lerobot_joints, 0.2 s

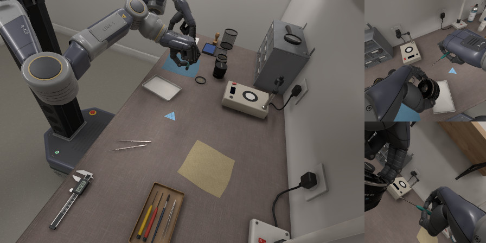R joints 23 75 -81 101 18 -75 59, 588 -11 207, 46 -3 -89, 86 27 44, 0, tips 18 35 107, 19 54 109, 7 45 64, -10 43 57, -22 42 52. L joints 35 68 -51 100 62 -101 55, 495 107 220, -23 -36 -91, -97 0 25, 55, tips 18 -14 125, 24 -83 125, 5 -83 125, -10 -43 56, -22 -42 51. Torso joints 541. Camera 685 -605 596, -8 65 -75, 94 30 16
{"right_j1.pos": 22.6, "right_j2.pos": 74.9, "right_j3.pos": -80.8, "right_j4.pos": 100.5, "right_j5.pos": 17.9, "right_j6.pos": -74.7, "right_j7.pos": 58.7, "right_grip.pos": 0, "right_thumb_x.pos": 18.2, "right_thumb_y.pos": 35.4, "right_thumb_z.pos": 106.9, "right_index_x.pos": 19.4, "right_index_y.pos": 53.6, "right_index_z.pos": 108.6, "right_middle_x.pos": 6.6, "right_middle_y.pos": 44.6, "right_middle_z.pos": 63.9, "right_ring_x.pos": -9.7, "right_ring_y.pos": 43.0, "right_ring_z.pos": 57.2, "right_little_x.pos": -22.1, "right_little_y.pos": 41.9, "right_little_z.pos": 51.8, "left_j1.pos": 34.9, "left_j2.pos": 67.5, "left_j3.pos": -51.1, "left_j4.pos": 99.9, "left_j5.pos": 62.1, "left_j6.pos": -100.6, "left_j7.pos": 55.4, "left_grip.pos": 57, "left_thumb_x.pos": 17.6, "left_thumb_y.pos": -13.7, "left_thumb_z.pos": 124.6, "left_index_x.pos": 23.5, "left_index_y.pos": -83.1, "left_index_z.pos": 125.4, "left_middle_x.pos": 4.9, "left_middle_y.pos": -83.4, "left_middle_z.pos": 125.0, "left_ring_x.pos": -9.9, "left_ring_y.pos": -43.1, "left_ring_z.pos": 55.6, "left_little_x.pos": -21.9, "left_little_y.pos": -41.7, "left_little_z.pos": 50.6, "t1.pos": 540.8}

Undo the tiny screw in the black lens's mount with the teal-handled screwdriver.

{"right_j1.pos": 23.0, "right_j2.pos": 78.0, "right_j3.pos": -78.5, "right_j4.pos": 107.2, "right_j5.pos": 21.5, "right_j6.pos": -82.1, "right_j7.pos": 59.4, "right_grip.pos": 0, "right_thumb_x.pos": 18.4, "right_thumb_y.pos": 40.2, "right_thumb_z.pos": 104.9, "right_index_x.pos": 19.8, "right_index_y.pos": 49.6, "right_index_z.pos": 106.3, "right_middle_x.pos": 6.5, "right_middle_y.pos": 44.7, "right_middle_z.pos": 63.6, "right_ring_x.pos": -9.8, "right_ring_y.pos": 43.0, "right_ring_z.pos": 57.2, "right_little_x.pos": -21.8, "right_little_y.pos": 41.9, "right_little_z.pos": 51.9, "left_j1.pos": 34.9, "left_j2.pos": 67.7, "left_j3.pos": -51.0, "left_j4.pos": 99.8, "left_j5.pos": 62.2, "left_j6.pos": -100.7, "left_j7.pos": 55.4, "left_grip.pos": 42, "left_thumb_x.pos": 19.6, "left_thumb_y.pos": -55.7, "left_thumb_z.pos": 111.6, "left_index_x.pos": 22.0, "left_index_y.pos": -61.0, "left_index_z.pos": 121.6, "left_middle_x.pos": 5.8, "left_middle_y.pos": -62.1, "left_middle_z.pos": 119.8, "left_ring_x.pos": -10.0, "left_ring_y.pos": -43.2, "left_ring_z.pos": 55.3, "left_little_x.pos": -21.5, "left_little_y.pos": -41.8, "left_little_z.pos": 50.7, "t1.pos": 539.8}
